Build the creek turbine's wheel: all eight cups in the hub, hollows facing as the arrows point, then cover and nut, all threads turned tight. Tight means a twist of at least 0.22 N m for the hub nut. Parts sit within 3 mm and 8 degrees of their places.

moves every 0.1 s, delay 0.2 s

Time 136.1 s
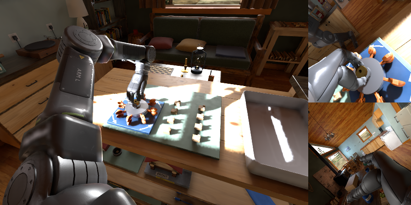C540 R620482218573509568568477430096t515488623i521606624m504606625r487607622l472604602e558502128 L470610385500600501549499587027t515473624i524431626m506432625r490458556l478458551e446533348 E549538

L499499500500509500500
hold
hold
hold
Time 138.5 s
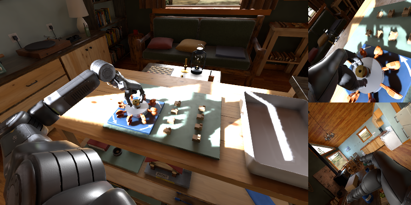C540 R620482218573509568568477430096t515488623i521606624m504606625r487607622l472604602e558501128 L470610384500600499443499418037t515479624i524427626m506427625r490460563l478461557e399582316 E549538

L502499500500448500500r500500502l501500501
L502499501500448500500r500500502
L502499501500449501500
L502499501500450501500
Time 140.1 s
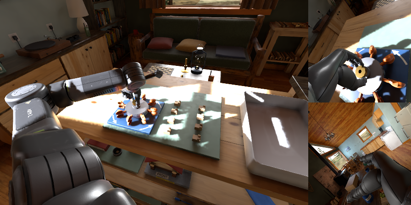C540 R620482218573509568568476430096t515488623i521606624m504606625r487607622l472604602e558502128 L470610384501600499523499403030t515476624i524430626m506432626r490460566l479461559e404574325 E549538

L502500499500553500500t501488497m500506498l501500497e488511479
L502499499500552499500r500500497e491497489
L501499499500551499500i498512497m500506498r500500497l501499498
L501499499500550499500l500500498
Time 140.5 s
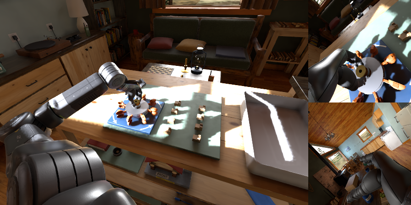C540 R620482218573509568568477430096t515488623i521606624m504606625r487607622l472604602e558502128 L470611385500600499441499419027t514473623i524430626m506432625r490460563l479461556e398580316 E549538

L502499499500551500500r500500497l500500498
L502499499500553500500
L501499499499554500500t503490498r500499497l500499498
L501499498499555500500
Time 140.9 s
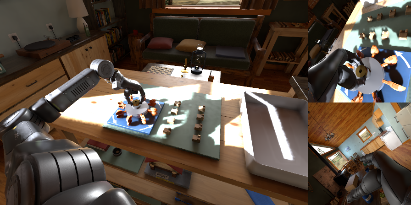C540 R620482218573509568568477430096t515488623i521606624m504606625r487607622l472604602e558502128 L470611385499600500402499481027t514473623i524430626m506432625r490460559l479460554e402575322 E549538

L501499498499555500500
L499498499499554500500t504489497r500499498l500499498e543428537
L499498500500554501500
L501499499500555501500
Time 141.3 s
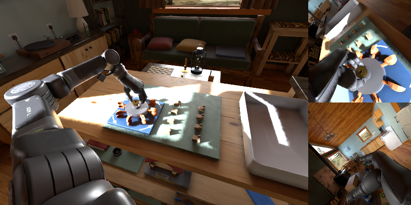C540 R620482218573509568568477430096t515488623i521606624m504606625r487607622l472604602e558502128 L470610385499600500417499556027t514473624i524430626m506431625r490459557l478459552e414550337 E549538

L500499499499555500500t504490498r499498499
L500499499499554501500
L500499499500555501500
L500499500500549501500
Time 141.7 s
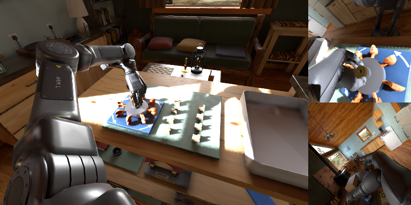C540 R619482218573509568568477430096t515488623i521606624m504606625r487607622l472604602e557501128 L470610385500600501473499596027t514473624i524431626m506432625r490458556l478459551e435539346 E549538

L499498500499536501500
L499499500500526501500
L500499500500522501500t503487497i499510498
L500499500500521501500
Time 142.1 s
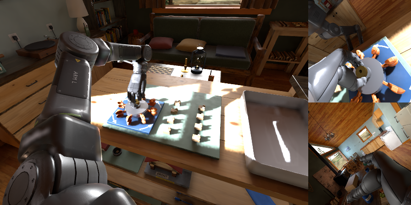C540 R619482218573509568568477430096t515488623i521606624m504606625r487607622l472604602e557501128 L470610385501600501535499594027t515474624i524432626m506433625r490457556l478459551e442536348 E549538

L500499500500519501500e495509501
L500499501500512501500e492514501
hold
hold
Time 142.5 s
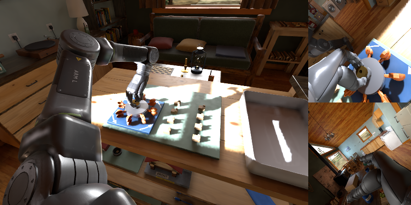C540 R620482218573509568568477430096t515488623i521606624m504606625r487607622l472604602e557501128 L470610385501600500560499580027t515474624i524432626m506433625r490457556l478459551e441539348 E549538

hold
L501499500500500500500
hold
hold
hold
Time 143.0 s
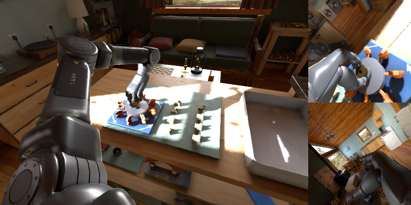C540 R620482218573509568568477430096t515488623i521606624m504606625r487607622l472604602e558502128 L470610385501600500562499579027t515474624i524432626m506433625r490457556l478459551e441539348 E549538

L501499500500500500500
Lm500504499
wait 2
L500499501501492502500t501491498i499507498m500503499
L500499501501482502500t500497500i500502500m500501500e504496500
L499499501500466501500t501501500i500499500m500499500e504494500
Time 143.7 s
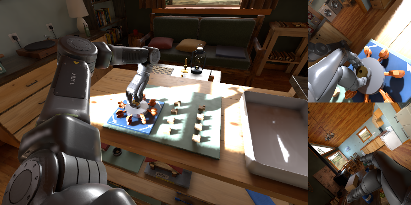C540 R620482218573509568568477430096t515488623i521606624m504606625r487607622l472604602e558502128 L470610385500600501558499581027t514474624i524432626m506433625r490457556l478459551e441539348 E549538

L499499501500452500500t502502500i500498500m500499500
L500499501500445500500t502502500i500497500m500498500
L499499500500443500500t501502500i500497500m500498500
L499499500500444499500m500498499
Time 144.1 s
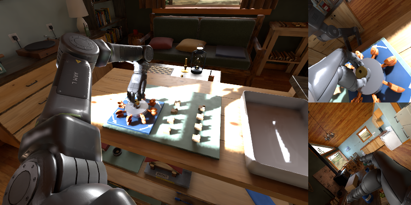C540 R620482218573509568568477430096t515488623i521606624m504606625r487607622l472604602e557502128 L470610385499600501510499600031t515477624i524430626m506430625r490457556l478459551e438539348 E549538

L500499500500444499500t500501500
L500499499500444500500m500500499
L501499498500445500500
L502500498500445500500
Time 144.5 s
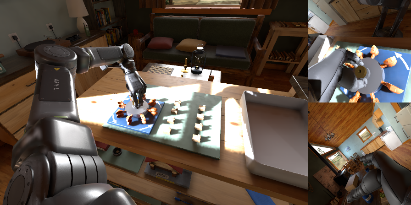C540 R619482218573509568568477430096t515488623i521606624m504606625r487607622l472604602e558502128 L469610385499600500433499574036t515478624i524428626m506427625r490457556l478459551e419547340 E549538

L502500499500444500500m500503500e465565463
L502500500500443500500
L500499500500445500500i499499499m500500501r500502504l500500503
L501499499500447500500
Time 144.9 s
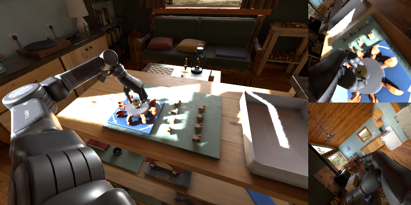C540 R620482218573509568568476430096t515488623i521606624m504606625r487607622l472604602e558502128 L470610385499600499400499491036t515478624i524427626m506428625r490457556l478459551e403572324 E549538

L501499499500449500500i500499500r500501504e493520481
L501500499500449500500r500501504l500500502e505529489
L502500500500448500500r500500502e512530497
L502499501500462500500i500501500m500501499r500500502
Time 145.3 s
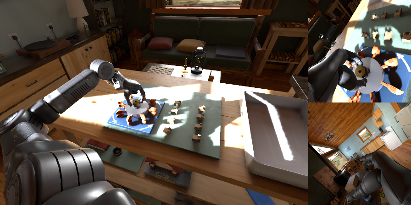C540 R620482218573509568568477430096t515488623i521606624m504606625r487607622l472604602e558501128 L470610384500600499427500431036t515478624i524426626m506428626r490459560l478459554e400583316 E549538

L501499501500482500500r500500501l500501501
Lr500500502l500500501
Ll501502503
Li500503499r500501504l501502504
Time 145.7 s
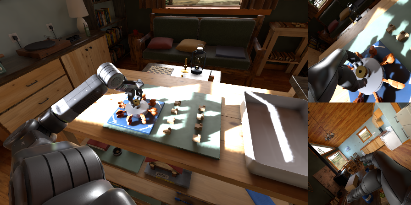C540 R620482218573509568568477430096t515488623i521606624m504606625r487607622l472604602e558501128 L470610384501600500464500407036t515478624i524427626m506428625r490459562l478459556e402587316 E549538

L501499501500506501500t500496500i500507499m500504500
L501499501500514501500i500506500
L501500500499528500500t500496500i500499500
L501500499499542500500t500496500
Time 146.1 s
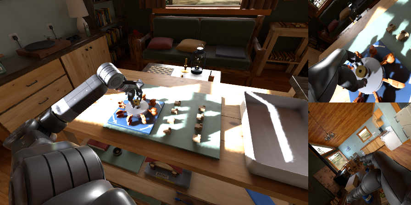C540 R620482218573509568568477430096t515488623i521606624m504606625r487607622l472604602e558501128 L470610385500600500458500409032t515477624i524430625m506430625r490460566l478461559e402587316 E549538

L501500499500550500500t500499500m500499500
L501500500500553500500t500493498i499508499m500504499r500499499
L502500500500553500500t501482495i498514498m500510497r500500497l501499498
L502499500500552499500t503472489i498519495m500516494
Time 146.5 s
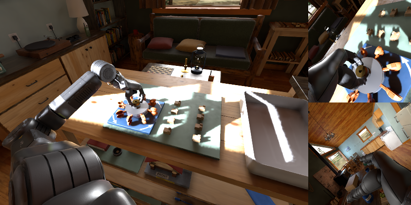C540 R620482218573509568568476430096t515488623i521606624m504606625r487607622l472604602e558502128 L470610385499600499409499459030t515473624i524428625m506429625r490460566l478461560e403584320 E549538

L501499499500548499500t503472489r500500497l501499497
L501499499500542500500t504471489i498517495r500500497e512449526
L501498499500537500500m500514495r500500497l501500498
L499498499500533500500t505471489r500500497l500500498e524424524
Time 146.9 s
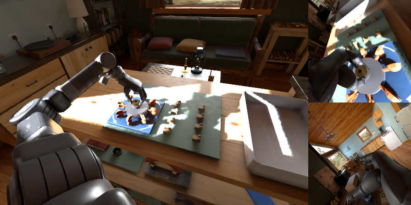C540 R620482218573509568568476430096t515488623i521606624m504606625r487607622l472604602e558502128 L470611385500600499402500521026t514472624i525431625m505432625r490460563l479460557e408568331 E549538

L499498500501532500500e533438522
L501498500501532501500m500515494r500499497l500500498
L501498500500535501500
L501499499500542501500t506472489i497518495r500499497l500499498
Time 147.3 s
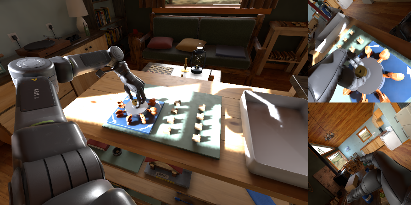C540 R620482218573509568568477430096t515488623i521606624m504606625r487607622l472604602e557502128 L469610385499600500423499564026t514472624i525430626m505431625r490460560l479460555e420542340 E549538

L501499499500544500500
L501498499500535500500
L500498499500523501500r500499499l500499498
L499499499500518501500t504474491i498517496m501512496
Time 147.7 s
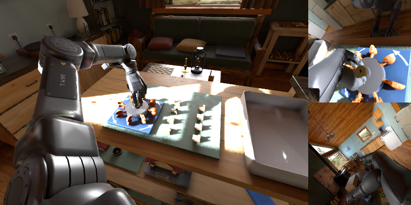C540 R620482218573509568568477430096t515488623i521606624m504606625r487607622l472604602e558501128 L470611385500600500471500596026t515472624i524430626m505432625r490459557l478459552e436538346 E549538

L499499499500518501500t504472489i498518495m501513495r500499499
L499498499500518501500r500499499
L499499499500523501500
L499499499501536501500
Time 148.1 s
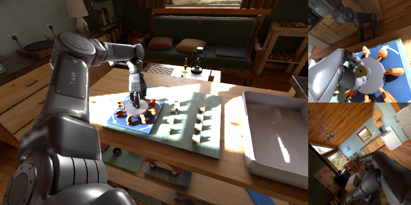C540 R620482218573509568568477430096t515488623i521606624m504606625r487607622l472604602e558501128 L470610385500600500502500600026t515472624i525431626m506432625r490458556l478458551e441537348 E549538

L499499499501540501500
L499498500500527501500e508492499
L499498500500513501500
L499499500501507500500
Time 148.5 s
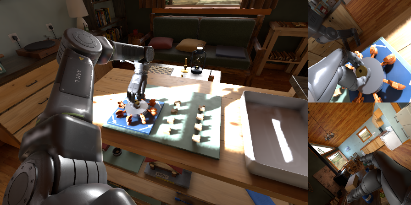C540 R620482218573509568568477430096t515488623i521606624m504606625r487607622l472604602e557501128 L470610385500600500547500588026t515472624i525431626m506432625r490458556l478458551e445534348 E549538

L499499500501505500500e496502500
L499499500501505500500e494506501
L499499500500505501500e493510501
L499499500500505501500e492510500
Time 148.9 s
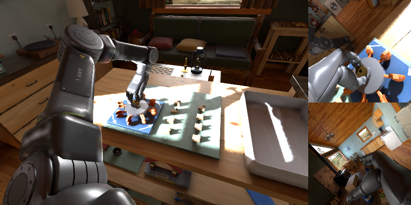C540 R619482218573509568568477430096t515488623i521606624m504606625r487607622l472604602e558501128 L471611385500600500554500584026t515472624i525431626m506432625r490458556l478458551e445535348 E549538

L499499500501505501500e490512500
L499499500501504500500
L498498500501502500500t506471489
Le496504500
